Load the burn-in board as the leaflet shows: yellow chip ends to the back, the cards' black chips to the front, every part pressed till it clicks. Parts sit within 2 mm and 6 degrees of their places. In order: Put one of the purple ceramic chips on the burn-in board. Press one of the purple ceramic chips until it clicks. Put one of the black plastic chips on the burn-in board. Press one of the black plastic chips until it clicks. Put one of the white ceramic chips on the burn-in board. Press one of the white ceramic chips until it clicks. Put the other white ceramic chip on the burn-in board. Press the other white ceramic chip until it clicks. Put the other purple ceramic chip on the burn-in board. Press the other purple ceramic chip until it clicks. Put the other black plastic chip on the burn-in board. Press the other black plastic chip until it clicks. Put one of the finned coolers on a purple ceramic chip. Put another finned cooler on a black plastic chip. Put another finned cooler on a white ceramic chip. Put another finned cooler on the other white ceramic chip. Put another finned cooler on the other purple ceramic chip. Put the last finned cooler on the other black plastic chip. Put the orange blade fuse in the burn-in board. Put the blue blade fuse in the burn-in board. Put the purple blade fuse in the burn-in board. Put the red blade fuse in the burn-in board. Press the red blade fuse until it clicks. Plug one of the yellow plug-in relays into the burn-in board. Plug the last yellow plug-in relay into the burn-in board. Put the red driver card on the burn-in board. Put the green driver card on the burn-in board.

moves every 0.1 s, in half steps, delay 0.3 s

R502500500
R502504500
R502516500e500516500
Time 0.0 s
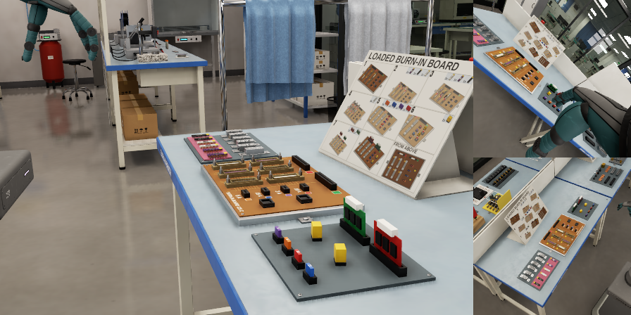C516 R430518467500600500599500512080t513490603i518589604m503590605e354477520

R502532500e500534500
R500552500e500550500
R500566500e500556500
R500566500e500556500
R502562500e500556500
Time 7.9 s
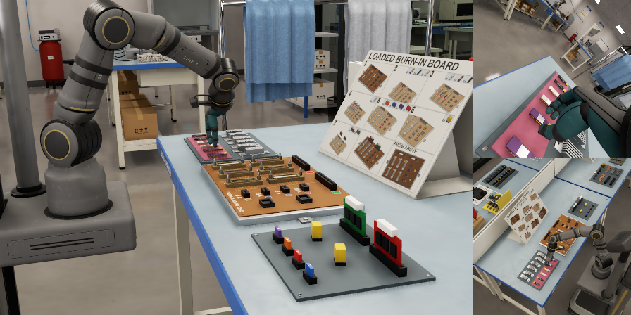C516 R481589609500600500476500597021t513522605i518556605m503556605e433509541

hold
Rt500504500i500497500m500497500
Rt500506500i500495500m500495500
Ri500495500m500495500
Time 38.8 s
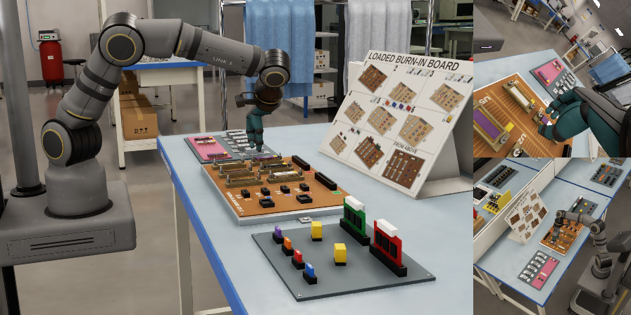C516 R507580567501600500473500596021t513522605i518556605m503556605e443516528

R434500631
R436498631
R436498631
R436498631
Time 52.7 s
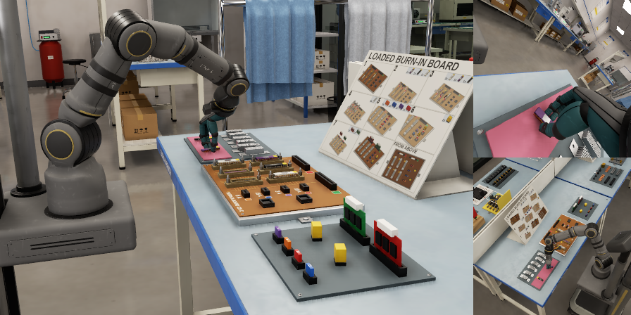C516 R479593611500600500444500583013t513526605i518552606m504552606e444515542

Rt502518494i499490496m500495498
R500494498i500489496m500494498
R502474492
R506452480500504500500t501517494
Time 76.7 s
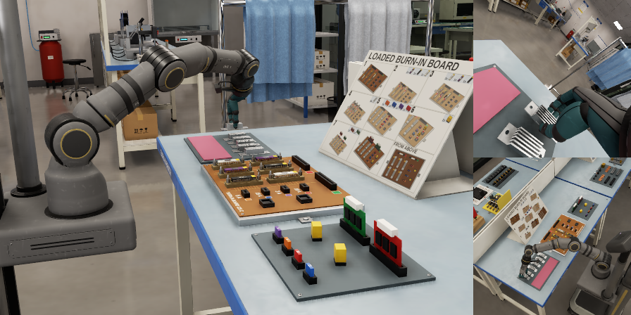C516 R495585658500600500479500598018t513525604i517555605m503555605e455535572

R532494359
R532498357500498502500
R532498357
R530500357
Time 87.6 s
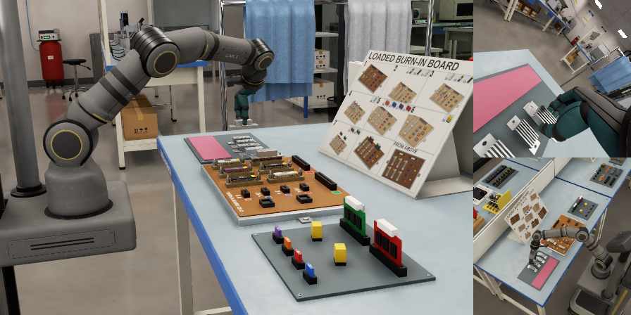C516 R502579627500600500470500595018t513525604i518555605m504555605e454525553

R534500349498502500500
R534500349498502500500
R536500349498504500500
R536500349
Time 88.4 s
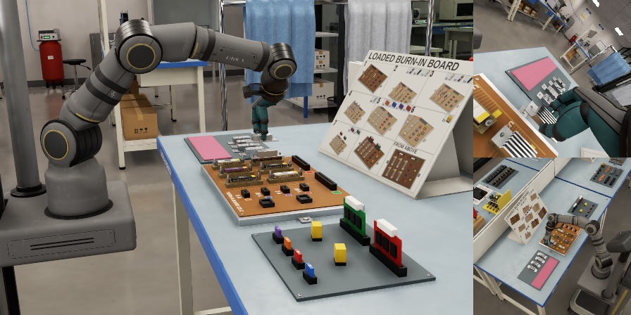C516 R513579580500600500474500597018t513525604i518555605m504555605e449520533

R519524416
R509520452
R506512478
R502504494498500500500
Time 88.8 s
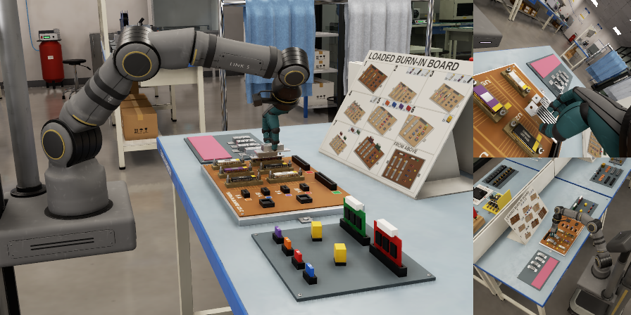C516 R518580558500600501475499597018t513525604i518555605m504555605e450523526

hold
hold
hold
hold
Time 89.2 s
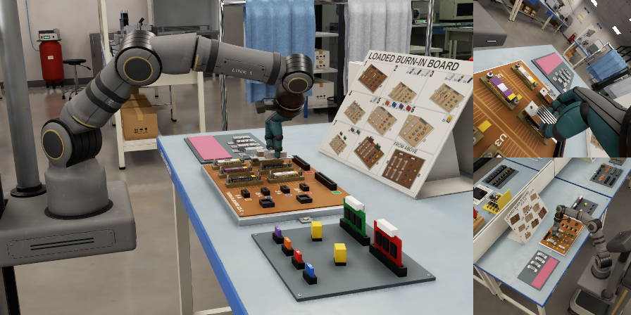C516 R519582554500600500475500597018t513525604i518555605m504555605e451525523

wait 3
R500504500502500498500
R500508498504498496500
R500512498
R500514498
R500514498
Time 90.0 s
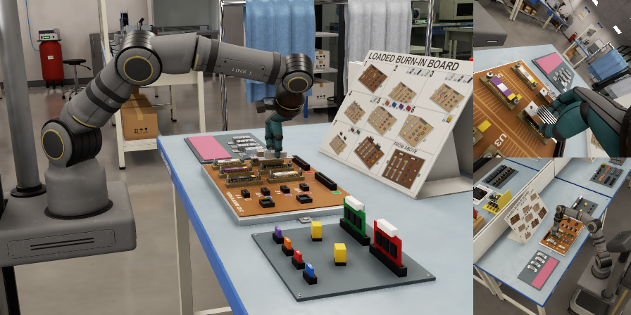C516 R519582554500600500475500597018t513525604i518555605m504555605e451525524

R500512498
R500508500
hold
hold
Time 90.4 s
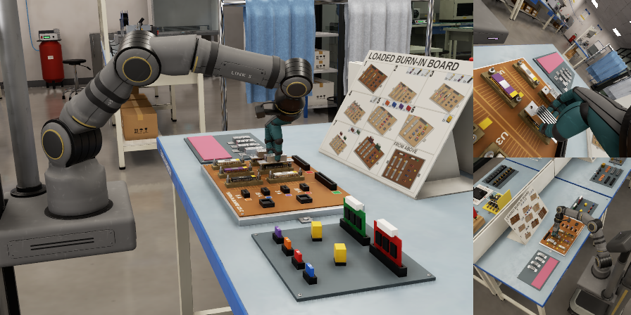C516 R519584554501600502474499597018t513525604i518555605m504555605e451525523

R500508500t502523491i499486495m500491496
R502514500t504534483i499479491m500487494
R502520500t504535482i499477490m500486494
R502524500t505536481
R500524500
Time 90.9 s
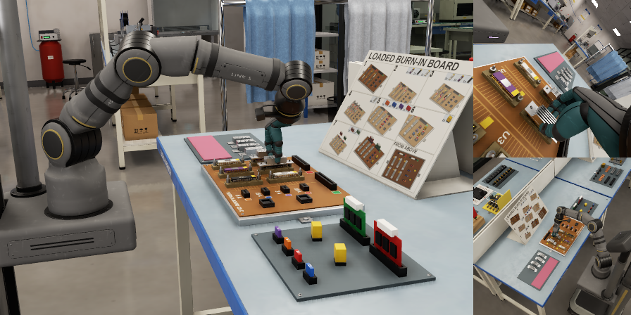C516 R519585554502600502474499597017t513525604i518555605m503555605e451525523

hold
hold
hold
R504510500
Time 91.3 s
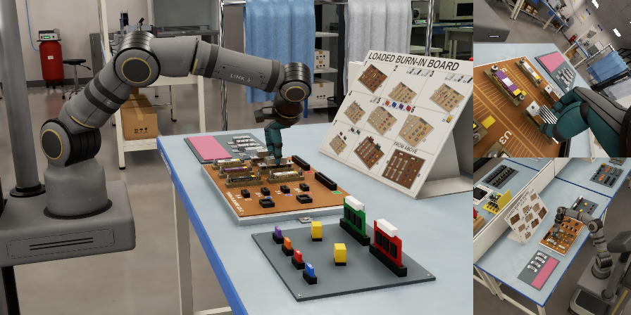C516 R519586554502600502474499597016t512525604i513554604m502554604e452525522

R504502500t504529487i503482493m502490497
R504500500t501510497i501494498m501497499
Rt500499500i499500500m499500500
Rt500499500i499501500m499501500
R502502500t500499500i499502500m499502500
Rt500499500i499502500m500502500
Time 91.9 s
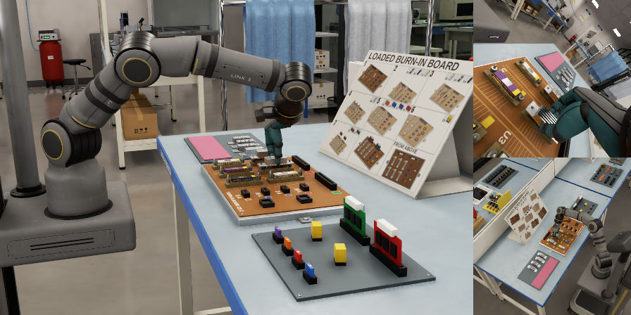C516 R519586554502600502474499597018t512524604i514555604m503555604e451525523

Rt499497500i499503500m500503500
hold
Rt500497500i501501500m500501500
Rt500497500m501501500
R500494500t501498500i503500501
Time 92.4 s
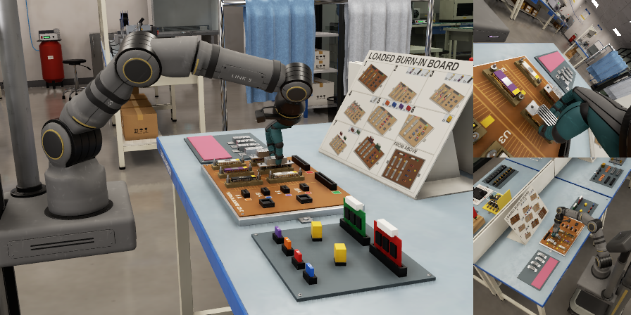C516 R519586554501600502474499597024t512521604i512558604m502558605e452525523

R500476502t501499500i503501501m501501501
R498454510i503501501m501501501
R493444540i502501500
R483448576
R476464608i501500500
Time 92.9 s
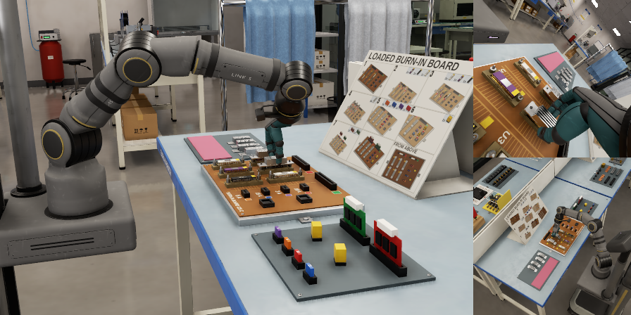C516 R519585554501600502474499597029t513518604i516559605m503560605e451525523

R472482626
R470492635
R468498639
R468498639
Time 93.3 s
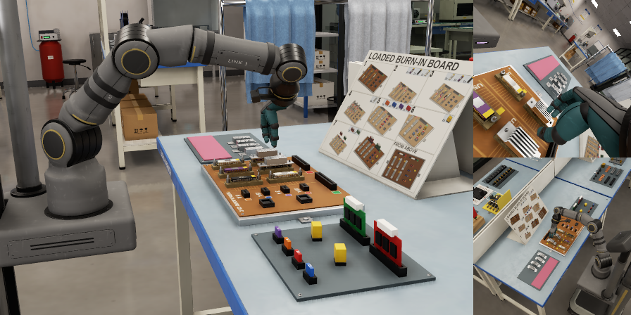C516 R516577566501600501474499597029t513518604i517560605m503560606e449522526

R468500639500502500500
R468500639
R468500639
R468498639500500500500
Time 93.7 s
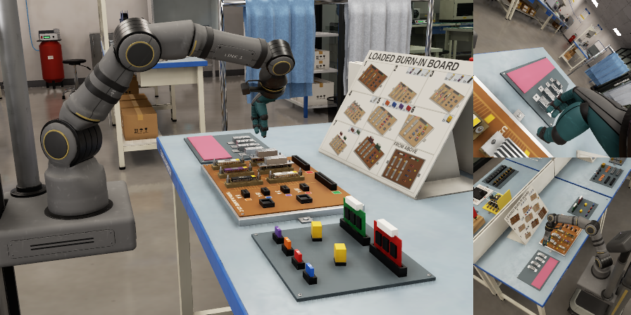C516 R511577588501600501474499597029t513518604i518560605m503560606e448519533

R468498639
R468498639500500502500
R470502635
R472520622500502500500
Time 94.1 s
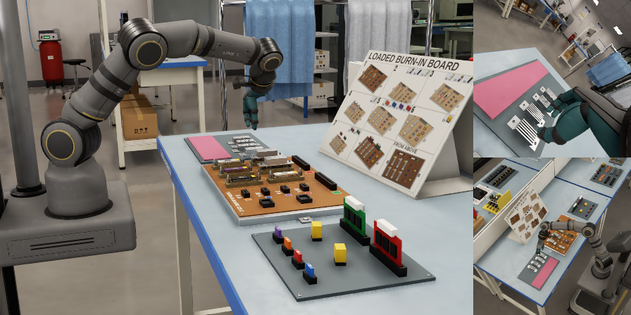C516 R506577610501600501475500597029t513518604i518560605m503560606e450519542

R476540606
R483554574
R491556542
R496540516
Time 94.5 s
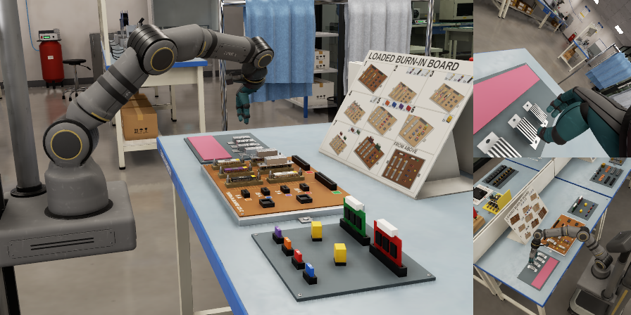C516 R501578630500600500475500597029t513518604i518560605m503560606e453523552

hold
hold
hold
R500500498
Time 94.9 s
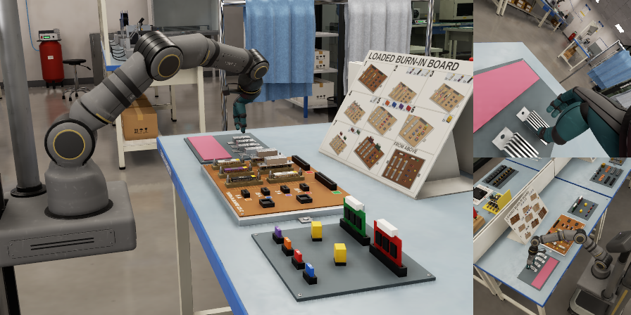C516 R500586638500600500476500597029t513518604i518560605m503560606e455527557

hold
R500506498500500502500
R500516496
R500526496
R500534496
R500532498
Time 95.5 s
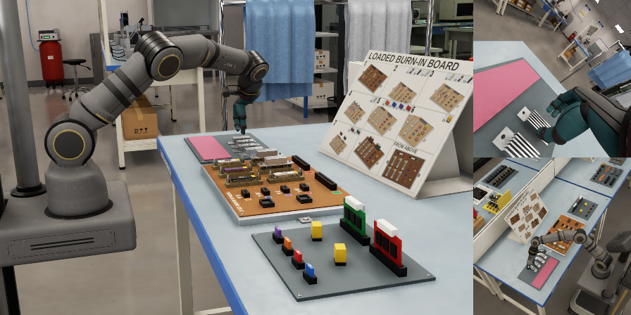C516 R500587638501600500476500597029t513518604i518560605m503560606e455527557

hold
hold
hold
Rt500505500i500495500m500494500
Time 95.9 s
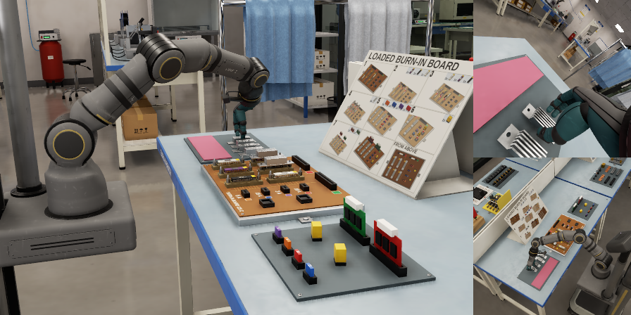C516 R500591638500600500476500597029t513518604i518560605m503560606e457528557

hold
Ri500495500m500494500
Rt500504500i500495500m500494500
Rt500499500i500498500m500499499
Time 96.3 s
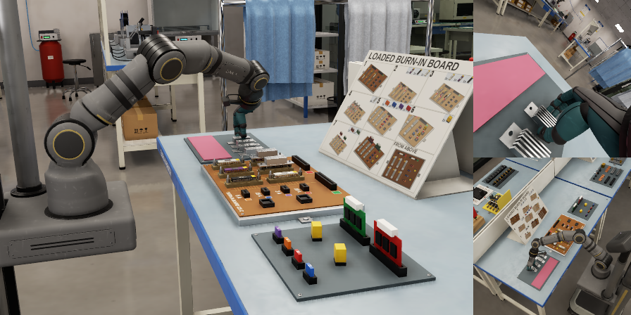C516 R500593638500600500476500597027t513519604i518559605m503559606e457529557

R502500498t500508498i500495498m500497498
Rt501516496i500491497m500496498
Rt502522493i500488496m501494498
R500486498t502520493
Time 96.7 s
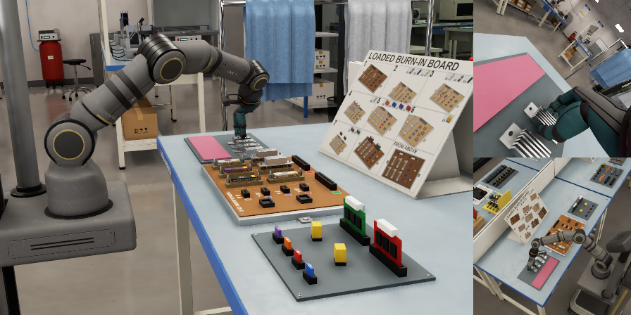C516 R500593638500600500476500597020t513521605i518554606m503554606e457529557

R500462496t502520493i499487495m501492497
R506436478
R511418450m500491497
R521424416
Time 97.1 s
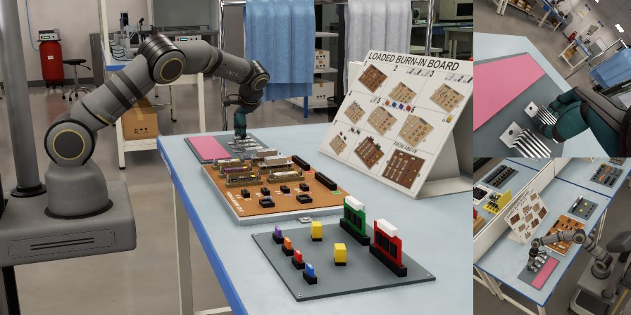C516 R500593638500600500476500597018t513524604i518554605m504554605e457529557

R526446388
R530472369
R532488361
R532496359
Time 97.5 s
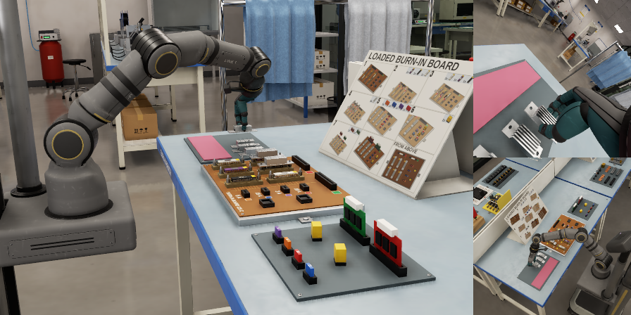C516 R501582632500600500476500597017t513523604i518553605m504554606e454525554

R532500357
R532500357
R532500357e493500442
R532500359
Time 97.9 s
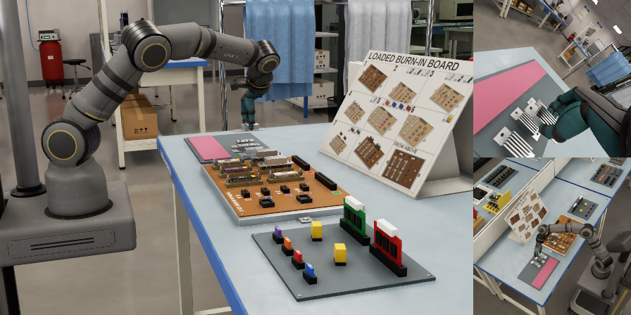C516 R506578611500600501476500597017t513523604i518553605m504554606e451520543

R534500359
R534500359
R534500357
R532500357
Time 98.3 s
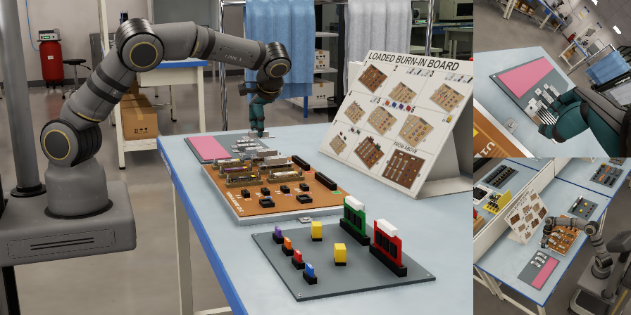C516 R511579589500600500476500597017t513523604i518553605m504554606e449520534

R532500357
R532500361
R530506365
R526512382
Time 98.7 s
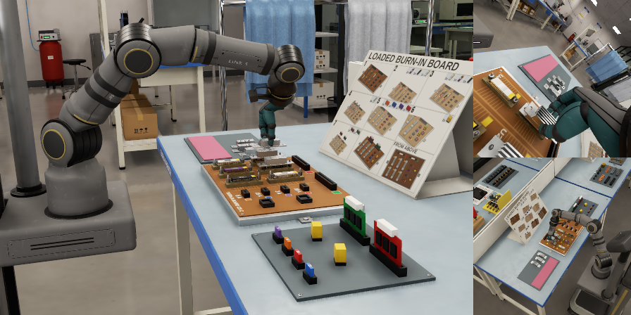C516 R517579566500600500476500597017t513523604i518553605m504554606e450522527

R521522410
R513522442
R508516470
hold
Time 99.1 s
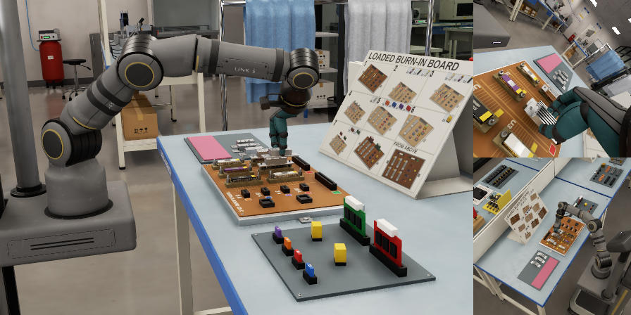C516 R521579545500600501476499597017t513523604i518553605m504554606e453528521

hold
hold
hold
R498504500500498498500
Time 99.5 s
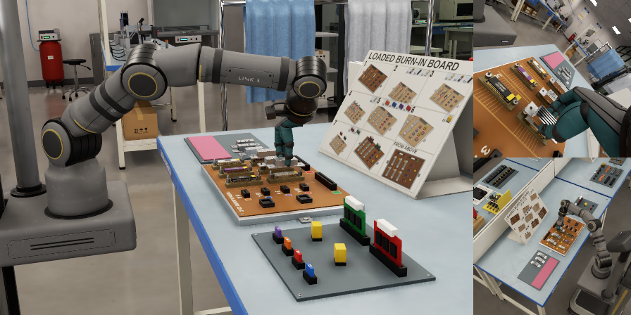C516 R523582538500600500476500597017t513523604i518553605m504554606e455531519

R498508500500498496500
R498512500
R500512500500498496500
R500512500
R500512500
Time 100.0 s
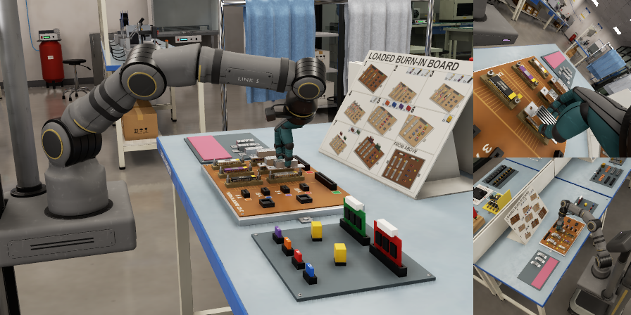C516 R523583537501600500475500597017t513523604i518553605m504554606e455531518

hold
hold
R500502500
hold
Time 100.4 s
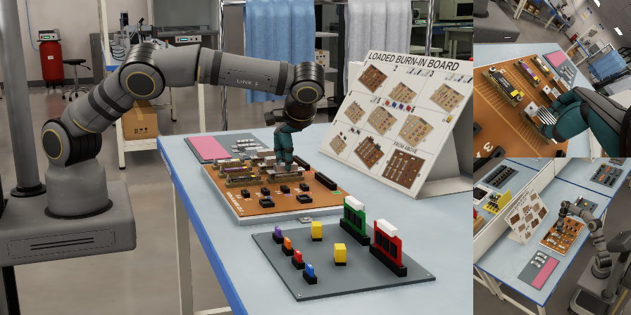C516 R523585537502600500474500597017t513523604i518553605m504554606e454531518

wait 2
R500506500t503524491i499485495m500491496
R500514500t505535483i499478491m500487494
R500520500t505537481i499477489m500486493
R500524500i499476489
R500524500500500502500t505537481m501486494
hold
